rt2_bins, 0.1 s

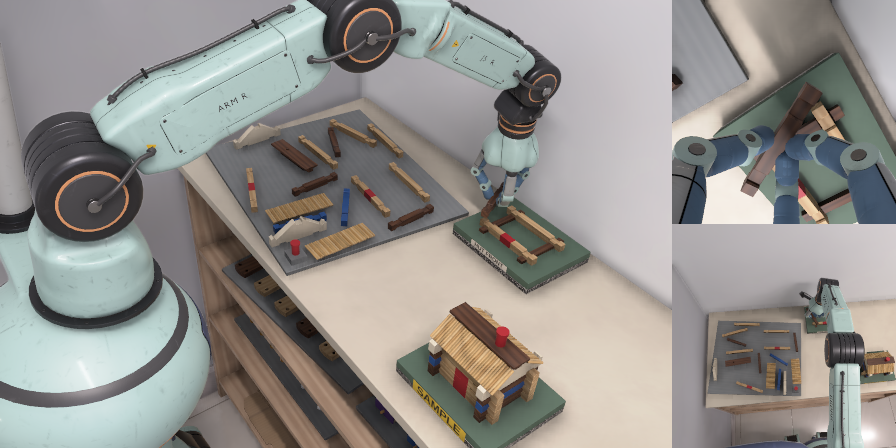R 664 -53 79, 4 9 -99, 42 -91 -7, 7, tips 0 -17 146, 6 6 144, -6 6 144. Base. Camera -150 -731 828, 44 65 -63, 83 -56 0

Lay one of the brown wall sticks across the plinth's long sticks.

0 128 116 128 128 128 113 254 128 128 128 128 128 128 128 128 128 128 128 128
